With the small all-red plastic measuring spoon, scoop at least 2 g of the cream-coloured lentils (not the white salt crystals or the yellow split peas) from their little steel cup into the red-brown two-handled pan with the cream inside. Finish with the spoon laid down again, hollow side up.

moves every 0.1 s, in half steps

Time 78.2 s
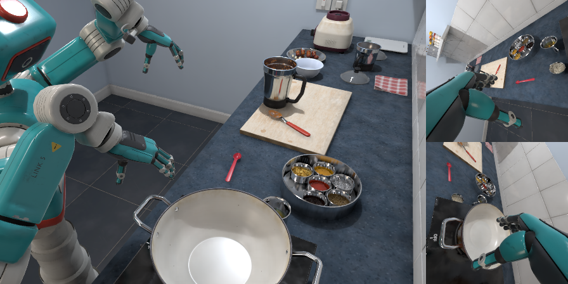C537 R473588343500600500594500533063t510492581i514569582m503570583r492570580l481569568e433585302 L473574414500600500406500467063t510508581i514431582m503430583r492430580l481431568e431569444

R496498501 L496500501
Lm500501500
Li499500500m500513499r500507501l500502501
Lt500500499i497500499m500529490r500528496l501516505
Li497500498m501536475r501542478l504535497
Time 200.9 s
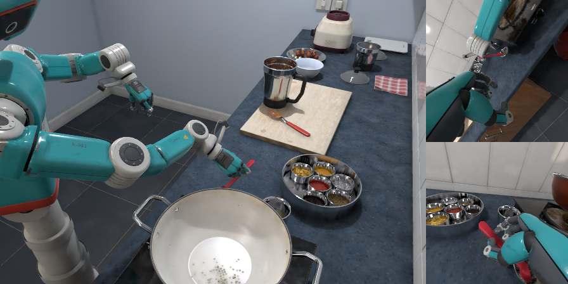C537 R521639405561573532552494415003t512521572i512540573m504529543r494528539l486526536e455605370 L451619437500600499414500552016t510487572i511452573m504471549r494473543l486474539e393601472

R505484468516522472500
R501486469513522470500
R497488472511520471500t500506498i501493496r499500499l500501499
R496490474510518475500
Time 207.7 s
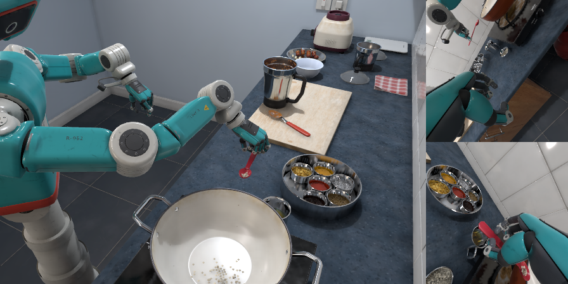C537 R524615390509600499593491466004t511521572i512540573m504530541r493529537l485528533e463589362 L451619437500600499414500552016t510487572i511452573m504471549r494473543l486474539e393601472

R522460429503526497500
R507470433507510496500e509488453
R489476437511494493500
R476478450517480492500
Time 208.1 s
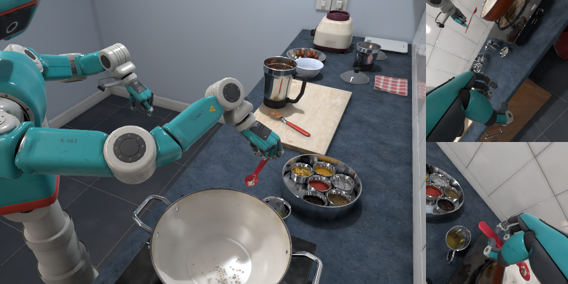C537 R527608377512599503590491457004t511521572i512540573m504530541r493529537l485528533e465587351 L451619437500600499414500552016t510487572i511452573m504471549r494473543l486474539e393601472

R468478462520474491500
R466478469522474491500t501506498i501493496
R468478471527476492500
R473480472531482491500
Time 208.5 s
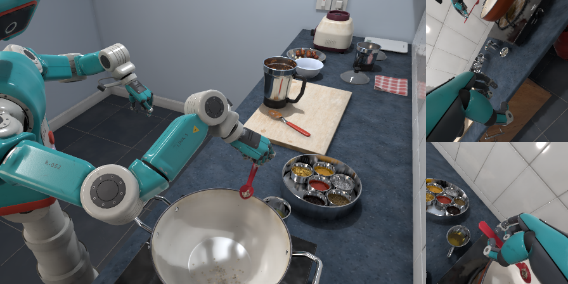C537 R521604371516596522596490473004t512521572i512539573m504530541r493529537l485528533e461592333 L451619437500600499414500552016t510487572i511452573m504471549r494473543l486474539e393601472

R474486469533486490500
R476492469533488492500
R478498468534490494500
R480502468535492494500
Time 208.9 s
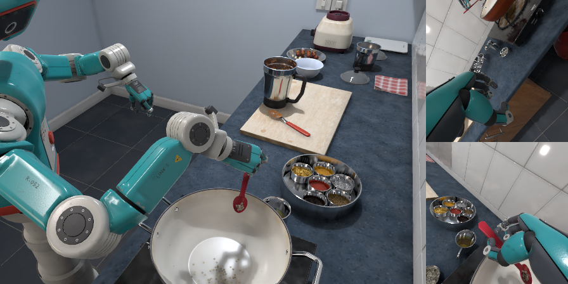C537 R517602365519587546597490479004t512521572i512539573m504530541r493529537l485528533e453594321 L451619437500600500414500552016t510487572i511452573m504471549r494473543l486474539e393601472

R482504467537492493500
R482504469537492493500
R485502471535492494500
R485502473535492494500
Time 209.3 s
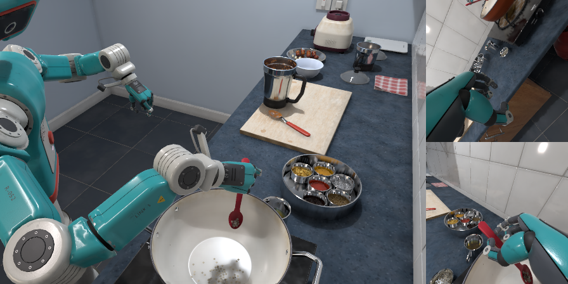C537 R514602359519570568598490482004t512521572i512539573m504530541r493529537l485528533e444595311 L451619437500600500414500552016t510487572i511452573m504471549r494473543l486474539e393601472

R488500474536492496500e471490474
R488498476536494496500
R490496476536494496500
R492498475536494497500
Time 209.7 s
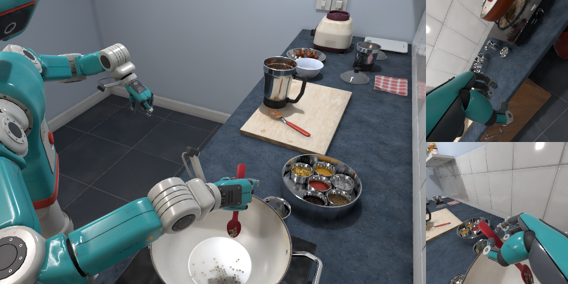C537 R512602354518552583598491485004t512521572i512539573m504530541r493529537l485528533e438593306 L451619437500600500414500552016t510487572i511452573m504471549r494473543l486474539e393601472

R492498473536494497500
R491498471536494497500
R491498471534494498500
R494498483522496499500
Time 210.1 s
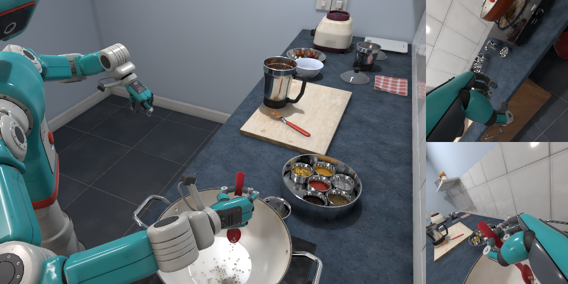C537 R511601348514525596599493487004t512520572i512539573m504530541r493529537l485528533e436601308 L451619437500600500414500552016t510487572i511452573m504471549r494473543l486474539e393601472

hold
hold
R496500501500500498500
hold
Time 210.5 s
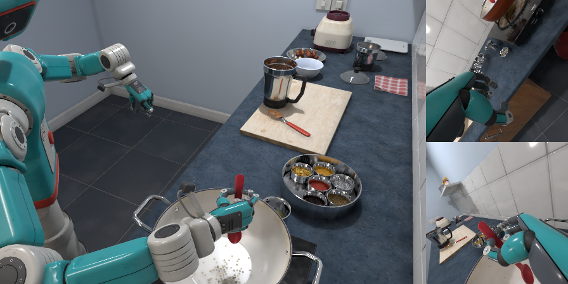C537 R511601347514522597599493487004t512520572i512539573m504530541r493529537l485528533e436603309 L451619437500600500414500552016t510487572i511452573m504471549r494473543l486474539e393601472

hold
hold
Rt499506497
R494498501
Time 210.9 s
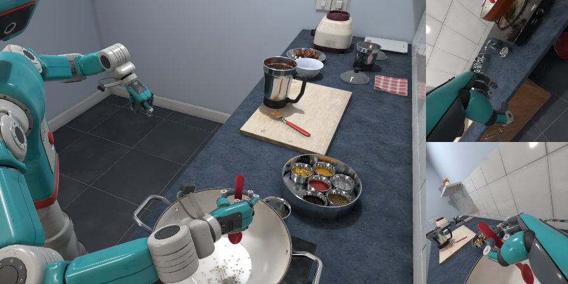C537 R511601347514522597599493487004t512520572i512539573m504530541r493529537l485528533e436603309 L451619437500600500414500552016t510487572i511452573m504471549r494473543l486474539e393601472

R493498506
hold
hold
hold
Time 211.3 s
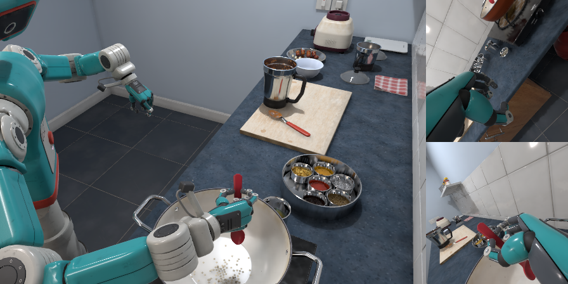C537 R511601348514522597599493487004t511520572i512539573m504530541r493529537l485528533e435603309 L451619437500600500414500552016t510487572i511452573m504471549r494473543l486474539e393601472

R507484529488500501500
R515470556474500504500
R519464570466500504500
R516468574464502504500
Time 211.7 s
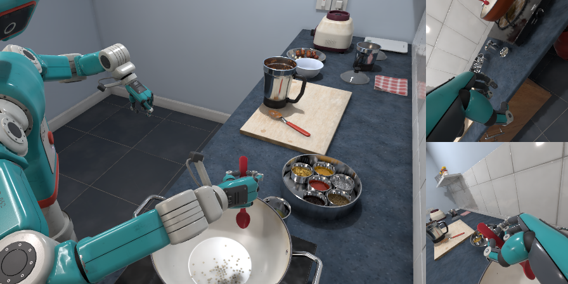C537 R513597355513533593599493488004t511520572i512539573m504530541r493529537l485528533e441595309 L451619437500600500414500552016t510487572i511452573m504471549r494473543l486474539e393601472

R513476579462502505500
R513484579462502503500
R511490580461504501500
R507496581461504501500
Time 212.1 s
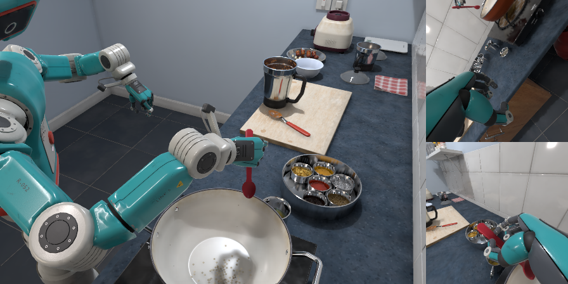C537 R517594373513561578599493489004t511520572i512539573m504530541r493529537l485528533e453593319 L451619437500600500414500552016t510487572i511452573m504471549r494473543l486474539e393601472

R503504582461502501500
R497510581462500503500
R490518577462500503500t501507497
R483528574461502501500
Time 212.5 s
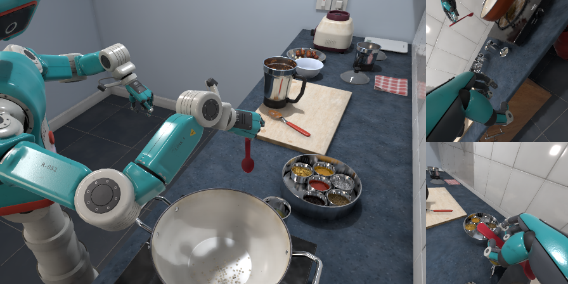C537 R518597390512581558599492490004t511520572i512539573m504530541r493529537l485528533e461591334 L451619437500600500414500552016t510487572i511452573m504471549r494473543l486474539e393601472

R477540569461502501500
R477550565461500501500
R476562563462500503500
R474570562462500503500
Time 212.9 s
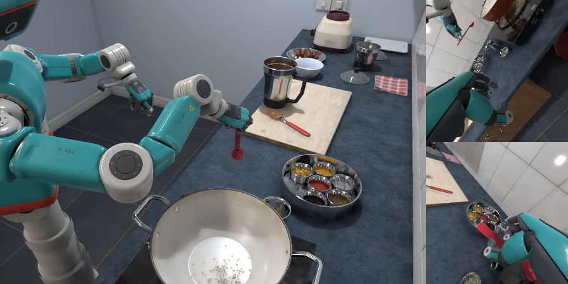C537 R514608404511594533599491492004t511520572i512539573m504530541r493529537l485528533e464591349 L451619437500600500414500552016t510487572i511452573m504471549r494473543l486474539e393601472

R471578558464500503500
R468586555467500502500
R464590548476500502500
R462590538484500502500e476526555
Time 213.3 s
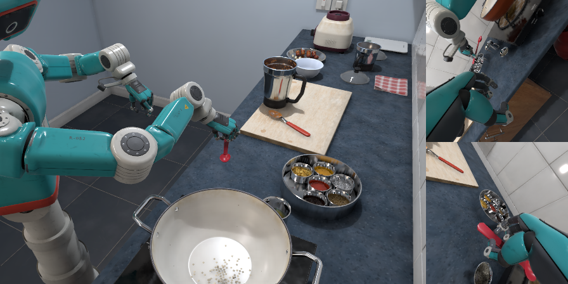C537 R507626416510599510599491494004t511520572i512539573m504530541r493529537l485528533e461596365 L451619437500600499414500552016t510487572i511452573m504471549r494473543l486474539e393601472

R457586525e480530536
R454580513499500502500
R454574507501500506500
R460566503
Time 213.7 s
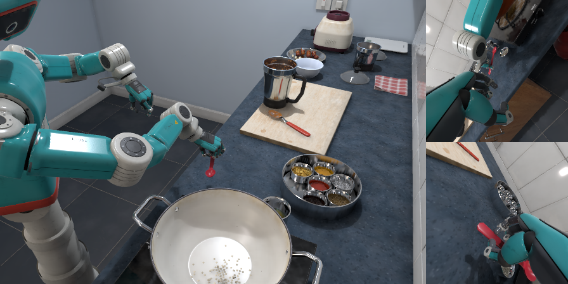C537 R499644420508599506600493494004t511520572i512539573m504530541r493529537l485528533e457603369 L451619437500600499414500552016t510487572i511452573m504471549r494473543l486474539e393601472

R465558500501500504500
R468552497
R475546498500498502500
R483542498
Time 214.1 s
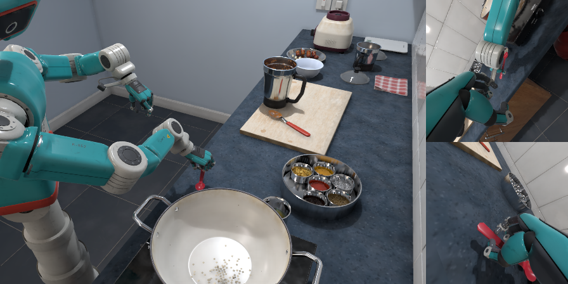C537 R492655421506600507600495495004t511520572i512539573m504530541r493529537l485528533e453609370 L451619437500600499414500552016t510487572i511452573m504471549r494473543l486474539e393601472

R489536496
R493532496500500502500
R497526497
R497522497
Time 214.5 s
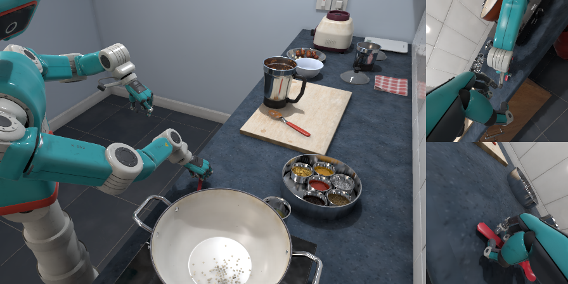C537 R491663421505600507600496495004t511520572i512539573m504530541r493529537l485528533e450611373 L451619437500600499414500552016t510487572i511452573m504471549r494473543l486474539e393601472

hold
R497502497t502507497i501494497
hold
hold
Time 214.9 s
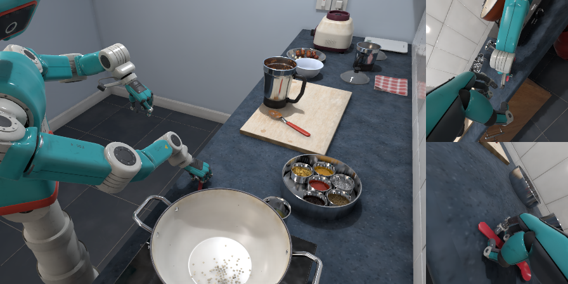C537 R491665421505600507600496495004t511520572i512539573m504530541r493529537l485528533e449611374 L451619437500600499414500552016t510487572i511452573m504471549r494473543l486474539e393601472

hold
hold
hold
R500498492
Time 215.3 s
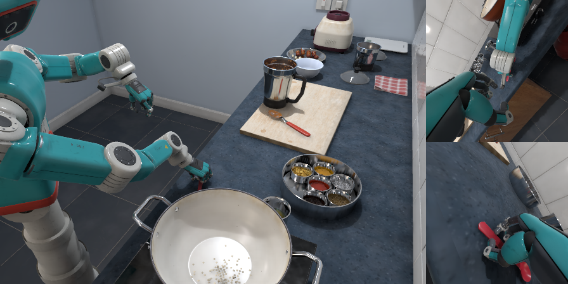C537 R491665421505600507600496495004t511520572i512539573m504530541r493529537l485528533e449611374 L451619437500600499414500552016t510487572i511452573m504471549r494473543l486474539e393601472

hold
hold
hold
Rt501504498i501496498
Rt500501500i500499500
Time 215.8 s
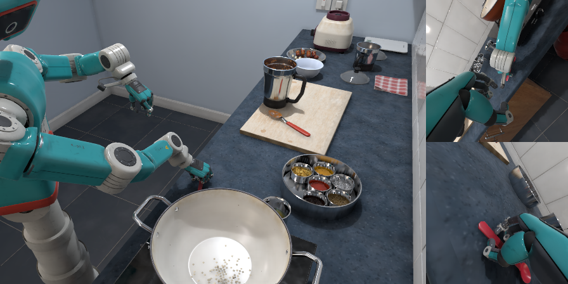C537 R492665420505600507600496495004t512520572i512539573m504530541r493529537l485528533e449611373 L451619437500600499414500552016t510487572i511452573m504471549r494473543l486474539e393601472

Rt500498500i500502500
Rt499496500i499504500
Rt499492500i499510500m500500501r500500501l500500501
Rt499490500i499512500m500500504r500500502l500499502
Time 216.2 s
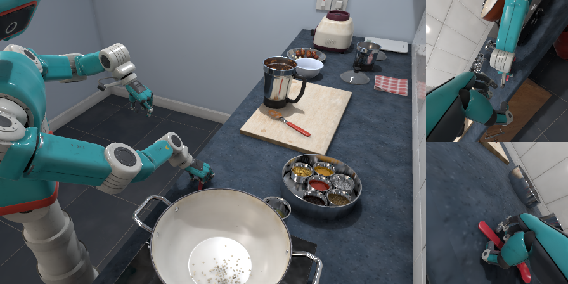C537 R492665420505600507600496495013t511514572i511546573m504530542r493528537l485528534e449611373 L451619437500600499414500552016t510487572i511452573m504471549r494473543l486474539e393601472

Rt499493500m500500504r500499503l500499503
Rm500500504r500498504l501498504
Rm500500503l501499502
Rm500499503r500500502
Rm500499503r500500501l500500501
